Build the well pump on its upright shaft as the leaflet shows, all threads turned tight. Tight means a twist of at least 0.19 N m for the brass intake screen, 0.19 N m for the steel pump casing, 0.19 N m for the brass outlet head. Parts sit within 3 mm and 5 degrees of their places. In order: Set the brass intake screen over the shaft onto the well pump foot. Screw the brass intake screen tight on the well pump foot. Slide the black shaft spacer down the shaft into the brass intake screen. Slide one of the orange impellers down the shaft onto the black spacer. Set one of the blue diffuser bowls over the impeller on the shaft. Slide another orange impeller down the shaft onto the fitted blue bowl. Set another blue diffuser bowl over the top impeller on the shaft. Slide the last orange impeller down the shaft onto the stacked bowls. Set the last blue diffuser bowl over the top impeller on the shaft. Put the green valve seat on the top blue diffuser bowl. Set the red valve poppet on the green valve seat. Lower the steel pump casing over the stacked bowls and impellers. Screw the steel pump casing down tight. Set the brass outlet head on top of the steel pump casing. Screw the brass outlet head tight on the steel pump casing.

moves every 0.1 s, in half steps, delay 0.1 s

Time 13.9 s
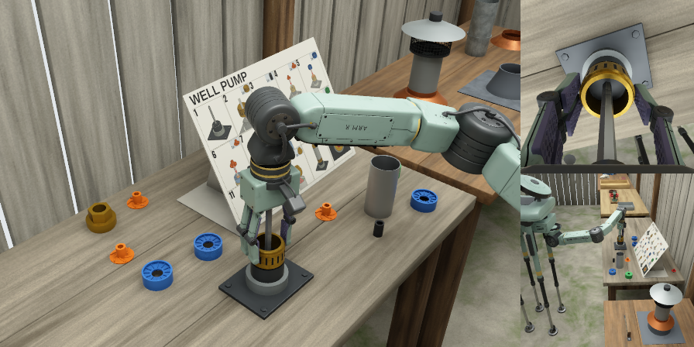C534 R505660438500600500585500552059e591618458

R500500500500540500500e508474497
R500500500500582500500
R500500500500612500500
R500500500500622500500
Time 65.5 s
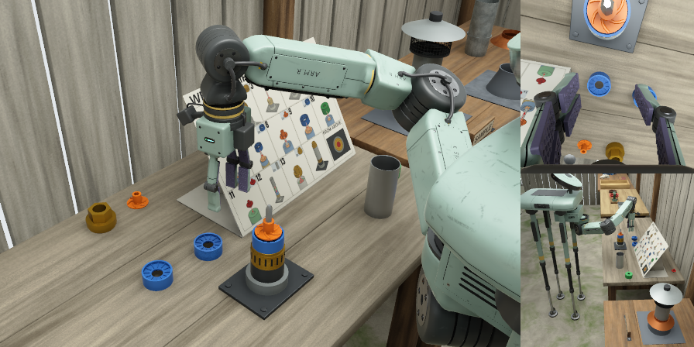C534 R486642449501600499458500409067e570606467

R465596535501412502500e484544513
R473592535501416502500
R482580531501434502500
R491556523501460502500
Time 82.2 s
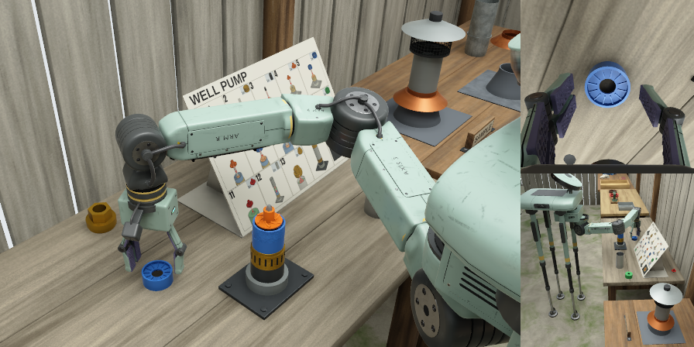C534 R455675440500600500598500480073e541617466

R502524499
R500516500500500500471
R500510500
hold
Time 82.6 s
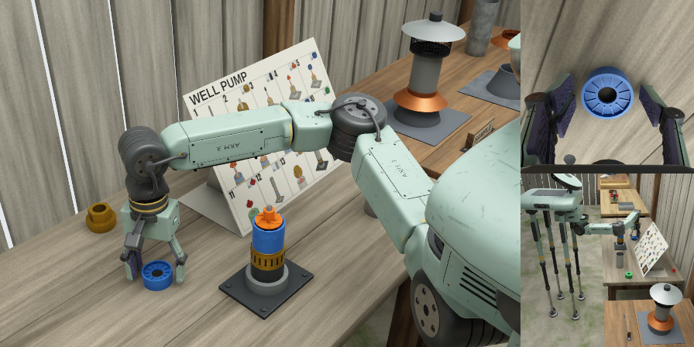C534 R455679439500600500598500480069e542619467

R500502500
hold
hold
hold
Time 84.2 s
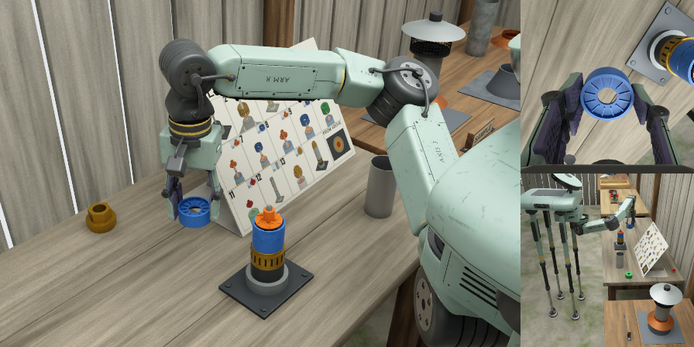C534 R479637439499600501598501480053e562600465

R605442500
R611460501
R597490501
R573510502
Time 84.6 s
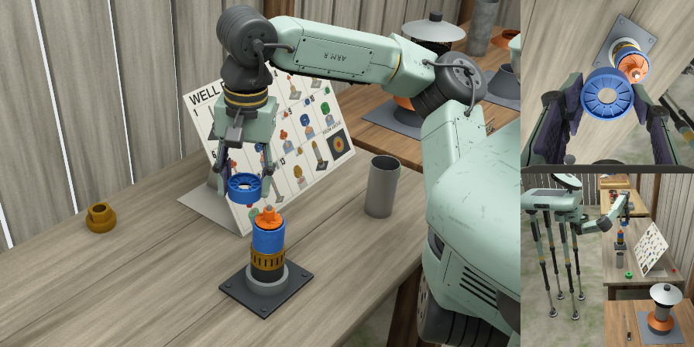C534 R500629438499600501598501480053e581599464

R543518500
R517516501
hold
hold
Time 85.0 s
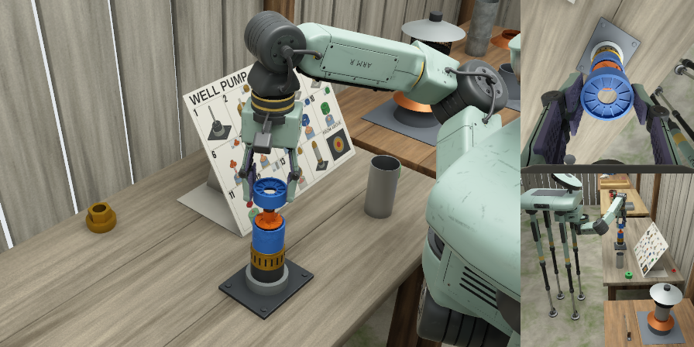C534 R505632439500600500598500480053e586602464

hold
hold
R500524500
R500546500
R500552500
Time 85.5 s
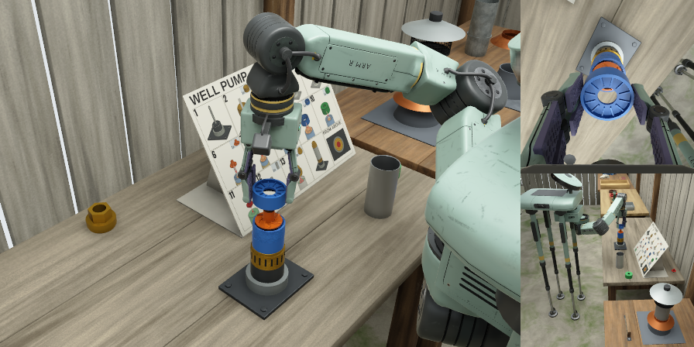C534 R505635439500600500598500480053e586604465

R500538500
R500528500
R500522500
hold
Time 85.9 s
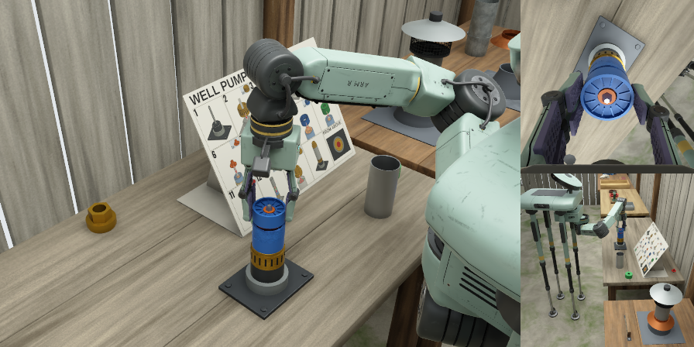C534 R505642439500600500598500480053e587607466

R500504500
hold
hold
R500504500500500500510
R500504500500500500507
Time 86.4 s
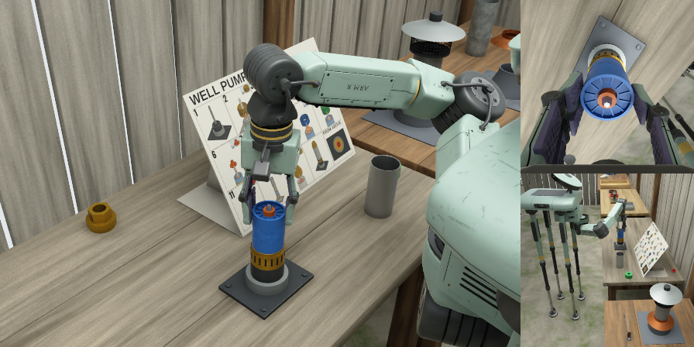C534 R505643439500600500598500480053e587608466

hold
R500498500
R500482500500500500508
R498456501
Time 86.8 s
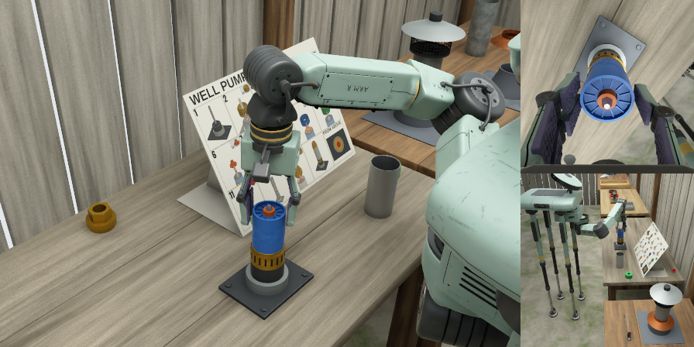C534 R505644438500600500598500480060e587608466

R507436510e506468487
R522430529500502500500
R541440552500506500505e548472475
R555462572500508500500e569480471
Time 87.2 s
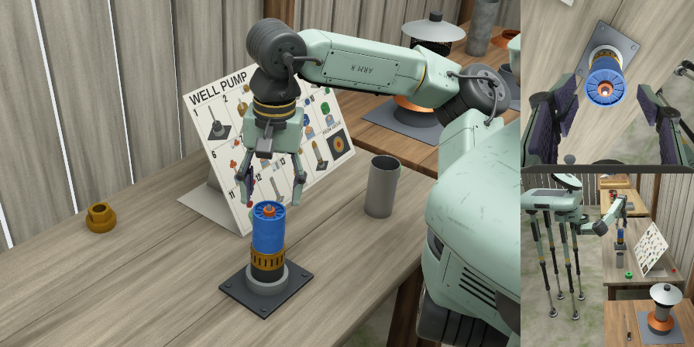C534 R507632441500600500598500479068e588603464

R566480586500510500500e577494471
R568496589500510500500e576494466
R570506591500510500500e568502469
R568510589502508499500e560496468
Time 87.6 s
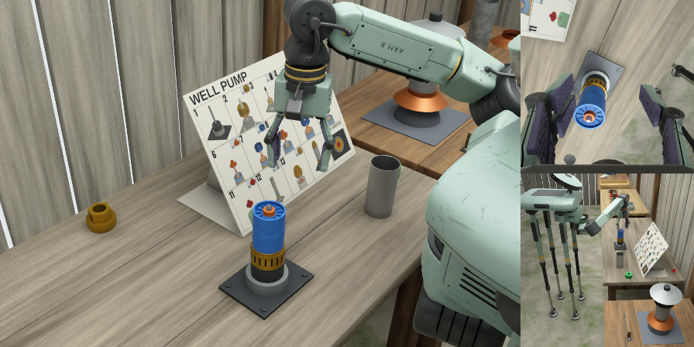C534 R519627457500600499596500473073e603601458

R568516589502508499500e554498469
R568520589502510499500e546506475
R568526589502510499500e541518482
R567528587500510500500e535504477
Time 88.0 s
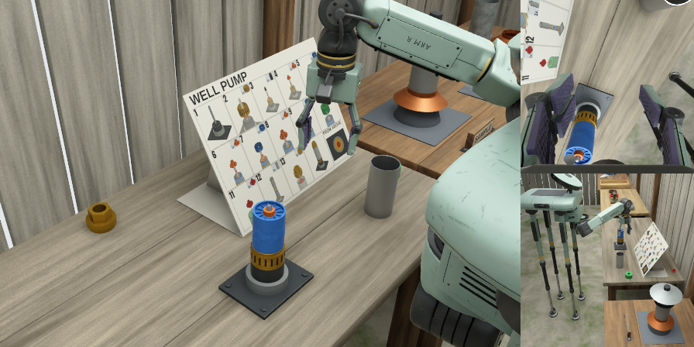C534 R535631477500600499594500466073e616603451

R566530586500508500500e529500478
R568534585502508499500
R564538582502508499500
R563544585502510499500
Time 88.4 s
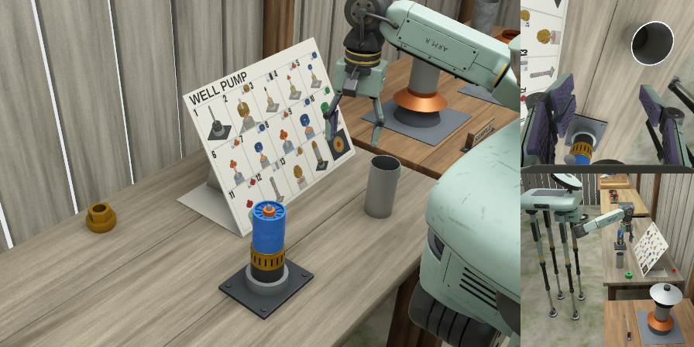C534 R549637495500600499592500461073e621605448

R565548584503510501500
R562550579503510501500
R560554576502508499500e504524507
R557562575502508499500e499504503
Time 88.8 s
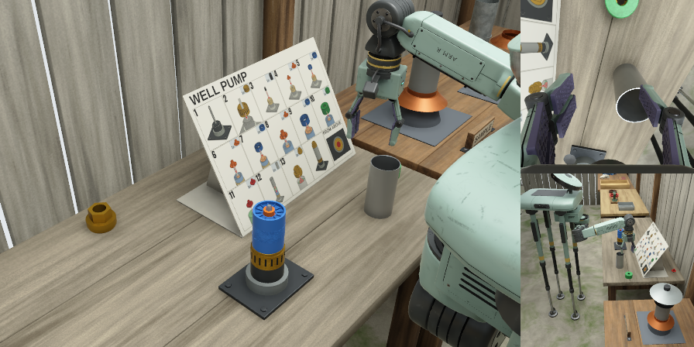C534 R561646509500600499589500455073e623610449

R553568573502508499500e498508504
R552574568502510499500
R540570553502508499500
R527560537
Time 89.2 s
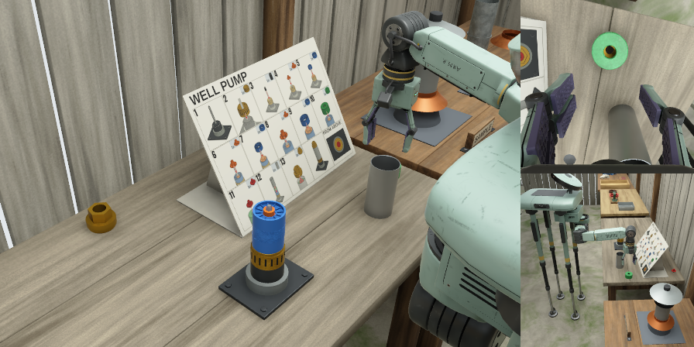C534 R574661525500600499586499449073e622615452

R513538520
R506520508
hold
hold
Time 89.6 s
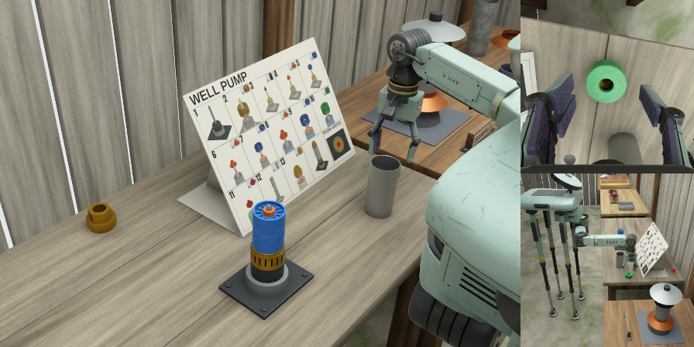C534 R577668529500600500585499448073e622618452

hold
R496520498
R495540496
R496546498
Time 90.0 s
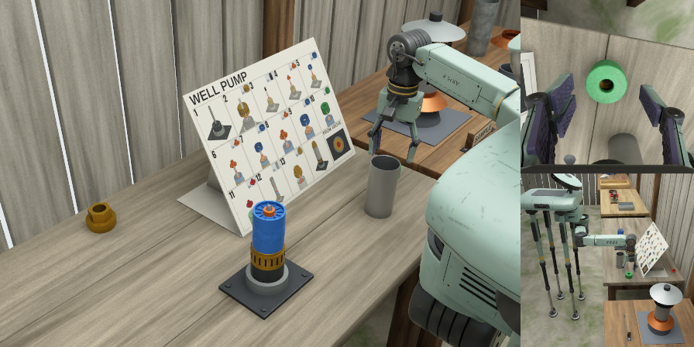C534 R577669529500600500585500448073e623619452

R500538500
R500528500
R500518500501500502471
R500510500
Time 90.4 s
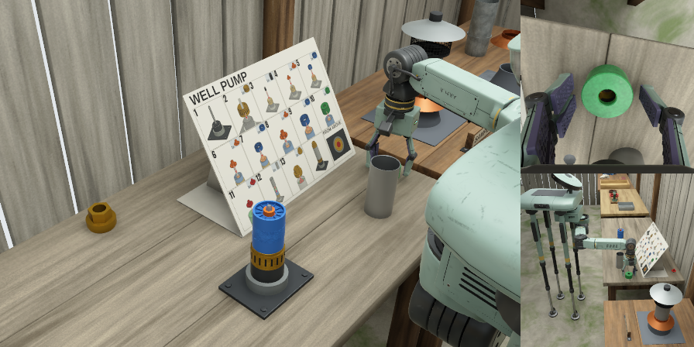C534 R576677529500600500585500448073e624623452

R500506500
hold
hold
hold
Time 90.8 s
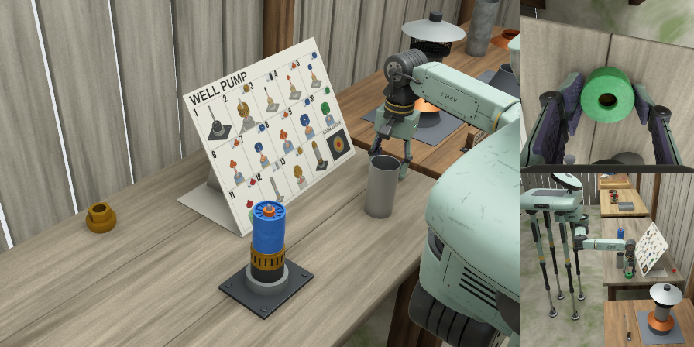C534 R576679529500600500585500448054e624623452

hold
hold
R496468498
R489436495
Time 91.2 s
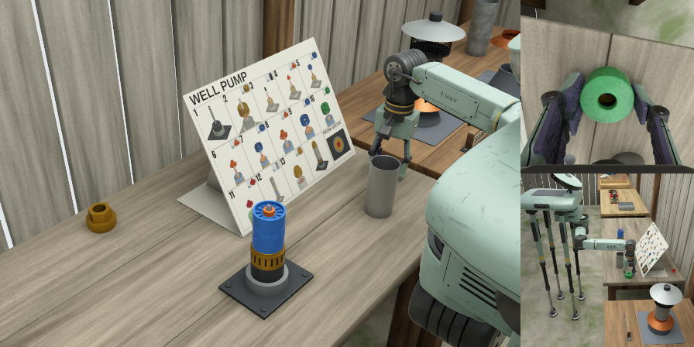C534 R576678529500600500585500448053e624623452

R473408484
R456406469
R440406456
R435416445
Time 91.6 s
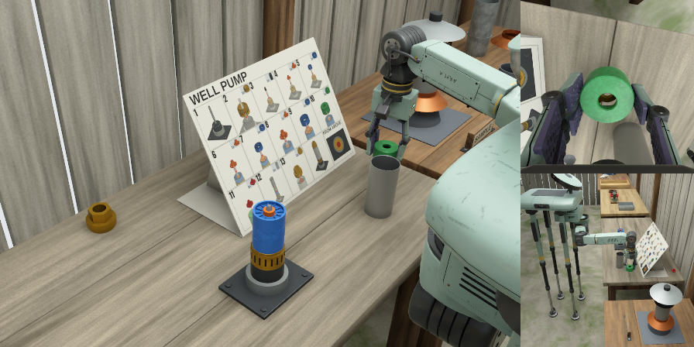C534 R571663526500600501585501448053e622615452

R429426436
R430434431
R428440423
R430446419
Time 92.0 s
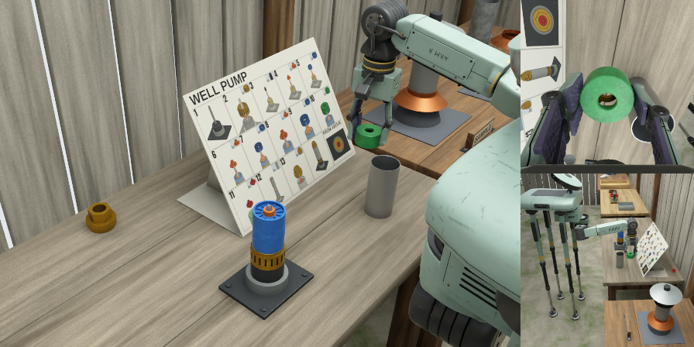C534 R557647513500600501585500448053e619606450

R430452417
R431456414
R433462410e479490509
R434464407e477494513
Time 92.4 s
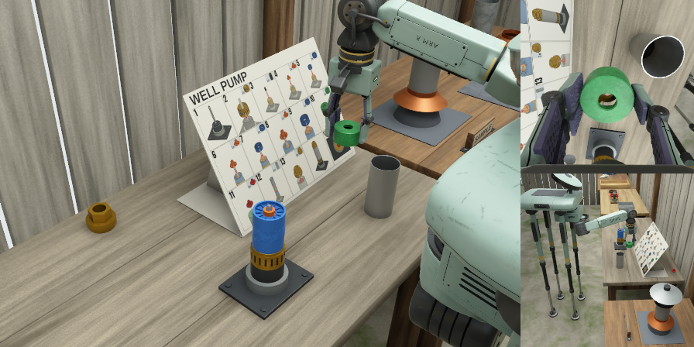C534 R543637496500600501585500448053e616599449

R434470407e474484508
R433474403e470474505
R433478398e462492518
R437482400e458496520
